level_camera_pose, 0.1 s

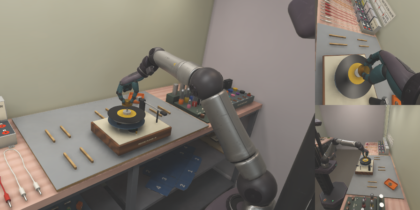R -88 429 978, 0 100 0, -100 0 -2, 21, tips 15 29 124, 24 65 125, 6 66 125, -10 43 56, -22 42 51. Base. Camera 637, 4 41 91, 99 -11 0
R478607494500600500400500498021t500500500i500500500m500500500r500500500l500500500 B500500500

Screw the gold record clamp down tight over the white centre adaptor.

R478610494500600501400500497006t501511497i499494499m500494498
